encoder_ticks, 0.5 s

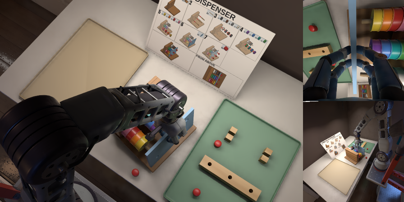R joints 15 11 130 -10 39 -87, 677 -129 138, -1 -11 -99, 18 98 -11, 3, tips 18 -9 146, 18 10 146, -18 11 145, -18 -9 146. Torso joints 342. Base. Camera 414 -245 1124, 30 22 -93, 57 -82 -1
2221,2170,3523,1935,2494,1054,3,18,-9,146,18,10,146,-18,11,145,-18,-9,146,342,0,0,2048

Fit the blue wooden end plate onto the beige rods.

2163,2171,3528,1873,2505,1165,0,19,15,133,18,-24,125,-18,-20,127,-18,22,127,342,0,0,2048
